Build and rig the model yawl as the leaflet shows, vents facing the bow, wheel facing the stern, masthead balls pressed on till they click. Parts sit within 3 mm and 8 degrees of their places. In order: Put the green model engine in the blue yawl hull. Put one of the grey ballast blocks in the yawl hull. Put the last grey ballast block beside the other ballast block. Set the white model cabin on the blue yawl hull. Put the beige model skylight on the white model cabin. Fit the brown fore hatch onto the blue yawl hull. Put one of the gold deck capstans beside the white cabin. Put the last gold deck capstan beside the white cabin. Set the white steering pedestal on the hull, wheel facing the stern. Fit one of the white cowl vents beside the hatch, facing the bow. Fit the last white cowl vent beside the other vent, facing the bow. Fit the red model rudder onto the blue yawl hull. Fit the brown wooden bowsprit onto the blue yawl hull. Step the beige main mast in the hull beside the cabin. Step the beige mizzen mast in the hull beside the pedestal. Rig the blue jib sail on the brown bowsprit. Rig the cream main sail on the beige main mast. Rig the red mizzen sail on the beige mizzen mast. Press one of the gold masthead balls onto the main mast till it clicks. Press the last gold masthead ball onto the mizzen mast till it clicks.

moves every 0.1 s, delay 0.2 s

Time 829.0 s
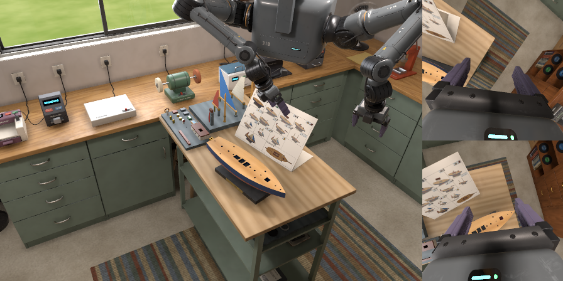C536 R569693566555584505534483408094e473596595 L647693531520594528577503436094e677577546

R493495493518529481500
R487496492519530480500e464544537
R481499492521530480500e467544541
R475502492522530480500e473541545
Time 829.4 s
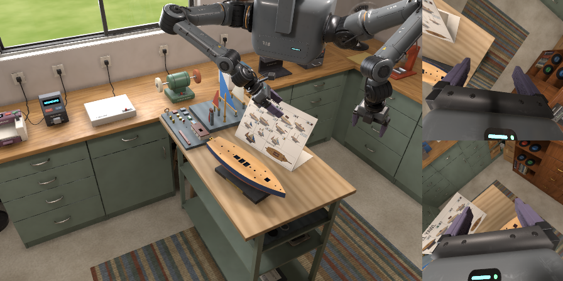C536 R568691563576564495489504401094e457613605 L647693531520594528577503436094e677577546

R470505493523531480500e476537551
R463509496524531481500e480532555
R458512499524531481500e485526557
R454516503524532481500e489521560
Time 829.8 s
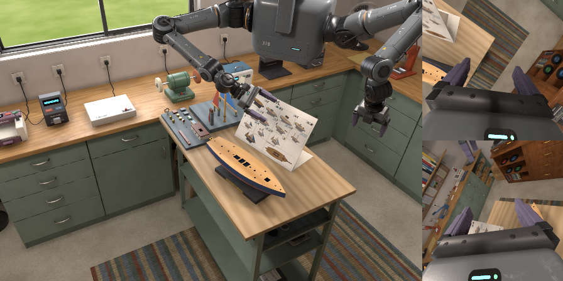C536 R555692560586542471451550428094e445631625 L647693531520594528577503436094e677577546

R450519508523532481500e494516562
R447522514523531482500e498510562
R444524519523530483500e501502561
R444524524521530484500e504495558
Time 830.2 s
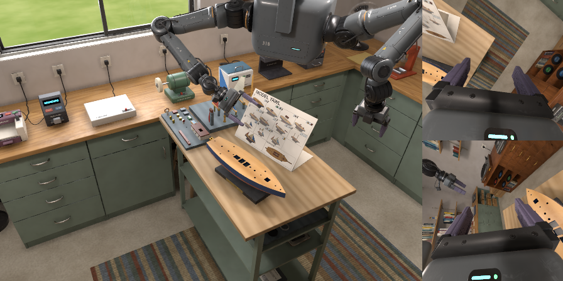C536 R534699563576534444448583479094e440640652 L647693531520594529577503436094e677577546

R443523530520530485500e507487555
R444523535519529486500e510483551
R445521539518528487500
R447517542517527488500
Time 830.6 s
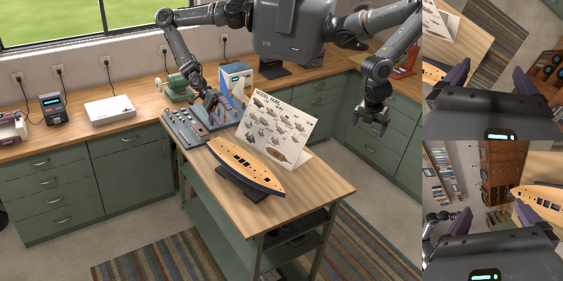C536 R512708573557538427468592522094e442638678 L647693531520594528577503436094e677577546

R449513544515527490500
R453511546514525492500e514467529 Le501500500
R456508546512523493500e513465522
R458503545511522494500e515465520
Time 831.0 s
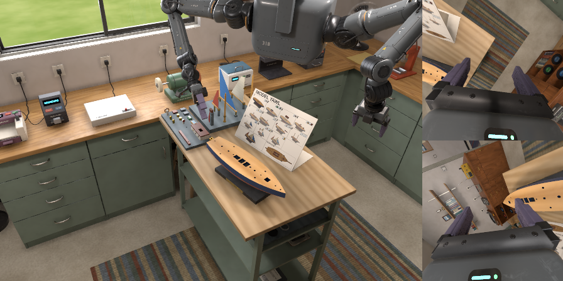C536 R486717594529551419505584555094e448627697 L647693531520594529577503436094e677577546

R462499543510521495500e514464514
R466497541509519496500e513466509
R469495537507517497500e512469506
R473494534506515498500e512471504
